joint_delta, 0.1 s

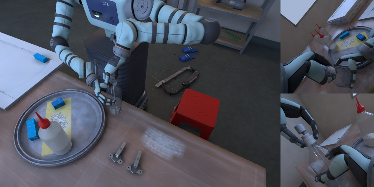R joints 53 4 -59 82 -158 20 -91, 425 270 119, -30 93 -22, 95 30 -1, 57, tips 12 3 105, 18 72 105, 3 73 105. L joints 48 92 -30 141 88 -84 89, 423 264 204, -1 0 -100, -100 8 1, 21, tips 14 -22 104, 20 -54 105, 6 -56 105. Torso joints 194. Camera 791 563 679, -59 -27 -76, -47 88 5

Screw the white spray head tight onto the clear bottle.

R501499499495504496501485t501521500i499485498m500492499 L392547580439588722071485t502469487i498515495m499517493
